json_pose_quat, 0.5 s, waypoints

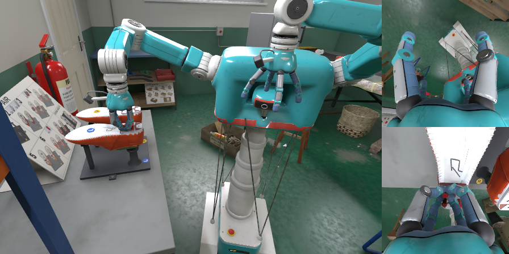R 363 -504 185, 1 0 -100, -94 35 -1, 4, tips 0 -8 122, 8 0 122, 0 9 122, -9 0 122. L 350 -55 326, 0 0 -100, 0 -100 0, 126, tips 0 73 123, 73 0 123, 0 -73 123, -73 0 123. Base. Camera 911 -198 535, -85 -12 -51, -16 99 2
{"right": {"position": [0.363, -0.504, 0.185], "rotation": [0.002, -0.569, 0.822, -0.003], "gripper": 0.004, "thumb": [0.000, -0.008, 0.122], "index": [0.008, 0.000, 0.122], "middle": [0.000, 0.009, 0.122], "ring": [-0.009, 0.000, 0.122]}, "left": {"position": [0.350, -0.055, 0.326], "rotation": [0.000, 1.000, 0.000, -0.001], "gripper": 0.126, "thumb": [0.000, 0.073, 0.123], "index": [0.073, 0.000, 0.123], "middle": [0.000, -0.073, 0.123], "ring": [-0.073, 0.000, 0.123]}, "base": [0.000, 0.000, 0.000]}

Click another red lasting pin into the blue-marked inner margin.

{"right": {"position": [0.361, -0.505, 0.186], "rotation": [-0.001, -0.568, 0.823, -0.001], "gripper": 0.006, "thumb": [0.000, -0.010, 0.123], "index": [0.010, 0.000, 0.123], "middle": [0.000, 0.011, 0.123], "ring": [-0.011, 0.000, 0.122]}, "left": {"position": [0.351, -0.056, 0.326]}}
